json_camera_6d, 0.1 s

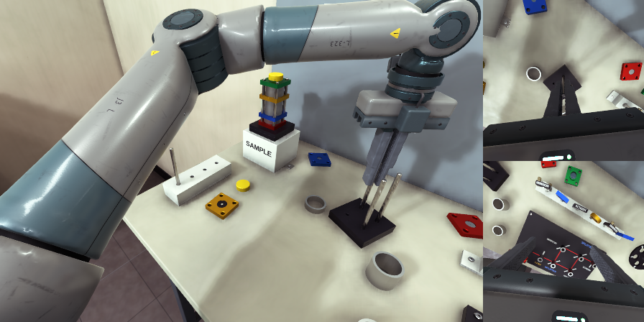R 465 97 131, 0 82 57, 92 22 -32, 128. L 260 33 460, 0 82 57, 100 4 -6, 7. Base. Head 23 35. Camera 395, 0 -82 -57
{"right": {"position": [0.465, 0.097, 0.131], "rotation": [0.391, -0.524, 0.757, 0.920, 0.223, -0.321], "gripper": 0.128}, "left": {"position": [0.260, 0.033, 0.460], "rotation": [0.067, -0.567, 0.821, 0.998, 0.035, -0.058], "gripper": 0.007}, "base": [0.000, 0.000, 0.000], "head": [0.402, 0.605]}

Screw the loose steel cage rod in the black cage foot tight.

{"right": {"position": [0.465, 0.097, 0.132], "rotation": [0.391, -0.524, 0.757, 0.920, 0.222, -0.322], "gripper": 0.128}, "left": {"position": [0.260, 0.035, 0.462], "rotation": [0.071, -0.567, 0.821, 0.997, 0.037, -0.061], "gripper": 0.000}, "base": [0.000, 0.000, 0.000], "head": [0.401, 0.605]}
